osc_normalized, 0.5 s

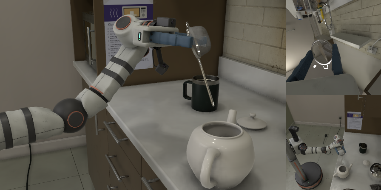R 376 -624 284, -25 -97 -5, 96 -25 -11, 63. Camera -305 -762 386, 88 36 -31, 38 -93 -1

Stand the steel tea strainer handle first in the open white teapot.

[-0.185, -0.151, -0.018, 0.043, -0.310, -0.222, -0.12]
